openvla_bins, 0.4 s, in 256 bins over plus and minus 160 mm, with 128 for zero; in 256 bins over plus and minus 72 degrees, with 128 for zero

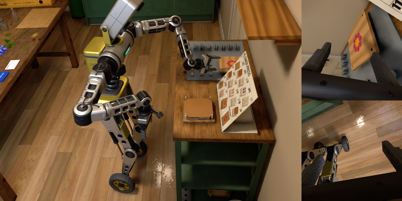R -18 146 1536, 8 74 67, -25 66 -71, 110. L 425 -240 1904, 90 -8 43, -18 82 55, 76. Base. Camera 1253, -8 -74 -67

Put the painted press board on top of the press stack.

128 128 128 128 128 128 255 133 111 161 132 152 143 176 128 128 128
